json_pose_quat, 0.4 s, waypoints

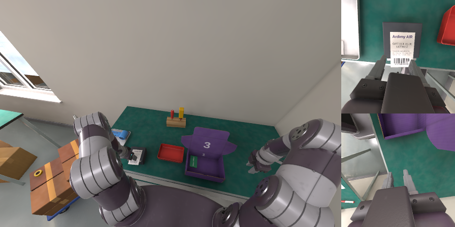R 355 -380 231, 1 -1 -100, 100 -1 1, 30. L 317 365 121, 24 -3 -97, -5 -100 2, 65. Base. Head 12 44. Camera 22 16 905, 70 14 -70, 20 -98 0
{"right": {"position": [0.355, -0.380, 0.231], "rotation": [0.004, 0.711, 0.703, 0.000], "gripper": 0.030}, "left": {"position": [0.317, 0.365, 0.121], "rotation": [0.015, 0.992, -0.025, 0.123], "gripper": 0.065}, "base": [0.000, 0.000, 0.000], "head": [0.202, 0.771]}

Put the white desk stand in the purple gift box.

{"right": {"position": [0.355, -0.379, 0.231]}, "left": {"position": [0.317, 0.512, 0.116], "rotation": [0.009, 0.992, -0.026, 0.126]}, "head": [0.203, 0.771]}
